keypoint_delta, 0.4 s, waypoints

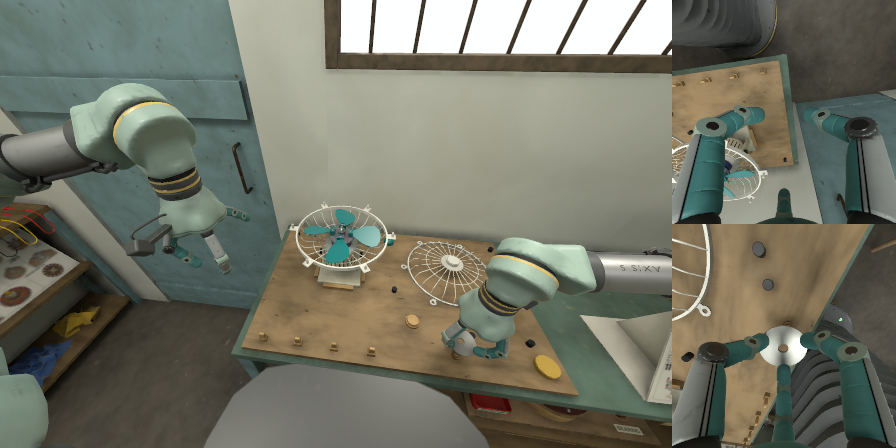R 274 498 210, 0 100 0, -29 0 -96, 42, tips 0 -28 146, 26 15 147, -25 14 147. L -229 324 286, 0 100 0, -97 0 -26, 102, tips 0 34 146, 29 -17 146, -95 -55 130. Base. Camera 594, 0 64 77, 100 0 0

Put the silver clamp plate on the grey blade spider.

R402392595493500486507500513t500511496i485492494m515492494 L499501500496499500505499502t500500500i499500500m500500500 B500500500
